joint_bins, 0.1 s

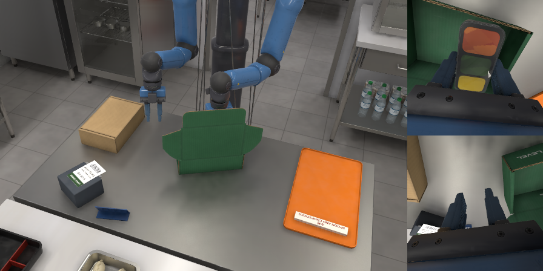R joints 22 -14 128 7 -101 -24, 374 -308 151, 26 2 -96, -7 100 0, 34. L joints -40 13 96 0 -109 54, 408 -58 126, 0 0 -100, -25 97 0, 58. Torso joints 816. Base. Camera 1573 -119 1111, -75 1 -66, -2 100 3

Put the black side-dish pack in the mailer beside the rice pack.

128 128 128 128 128 128 93 123 139 111 128 133 129 149 128 128 128 128
